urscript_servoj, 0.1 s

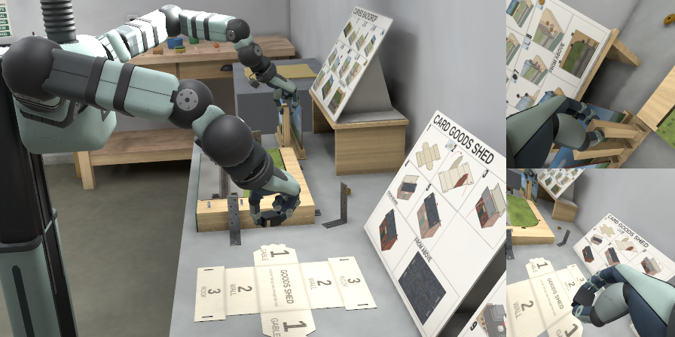R joints 159 67 1 82 30 -48 -82, 463 -460 190, -13 28 -95, 91 42 0, 26, tips 13 17 105, 19 55 105, 5 55 105, -9 37 47. L joints 112 54 64 96 58 19 -55, 576 338 150, 0 18 -98, -100 -1 -1, 12, tips 12 -29 104, 20 -53 105, 5 -53 105, -8 -32 49. Torso joints 783. Base. Camera 406 -1306 590, 4 94 -35, 100 -6 -5
servoj([2.7748, 1.1648, 0.0236, 1.4249, 0.5191, -0.8388, -1.4334]) # right
rq_move(174) # right
set_thumb([0.013, 0.017, 0.105]) # right
set_index([0.019, 0.055, 0.105]) # right
set_middle([0.005, 0.055, 0.105]) # right
set_ring([-0.009, 0.037, 0.047]) # right
servoj([1.9631, 0.9499, 1.1204, 1.6768, 1.0172, 0.3377, -0.9551]) # left
rq_move(218) # left
set_thumb([0.012, -0.029, 0.104]) # left
set_index([0.020, -0.053, 0.105]) # left
set_middle([0.005, -0.053, 0.105]) # left
set_ring([-0.008, -0.032, 0.049]) # left
set_torso([0.783])
set_base([0.000, 0.000, 0.0000])

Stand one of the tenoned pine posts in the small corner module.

servoj([2.7789, 1.1636, 0.0223, 1.4250, 0.5214, -0.8405, -1.4333]) # right
rq_move(222) # right
set_thumb([0.014, 0.027, 0.103]) # right
set_index([0.019, 0.050, 0.104]) # right
set_middle([0.005, 0.051, 0.104]) # right
servoj([2.0093, 0.9450, 1.1450, 1.6720, 1.0764, 0.3043, -0.9486]) # left
rq_move(255) # left
set_thumb([0.014, -0.041, 0.100]) # left
set_index([0.019, -0.047, 0.103]) # left
set_middle([0.005, -0.048, 0.103]) # left
set_torso([0.782])
set_base([0.000, 0.000, 0.0001])
